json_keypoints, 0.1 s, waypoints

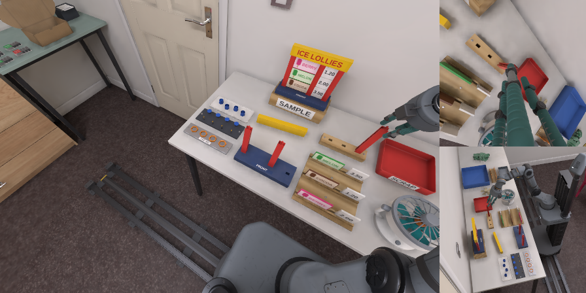R 615 -65 204, 44 0 -90, 90 1 44, 36. Base. Camera -1 206 671, 46 29 -84, 54 -84 0
{"arm": {"points": [562.6, -64.5, 311.4, 590.0, -64.7, 191.2, 640.6, -64.3, 216.0]}, "base": [0.0, 0.0, 0.000]}

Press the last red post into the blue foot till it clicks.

{"arm": {"points": [586.0, -64.9, 264.2, 611.5, -65.1, 143.6, 662.5, -64.8, 167.6]}, "base": [-0.1, 0.4, 0.000]}
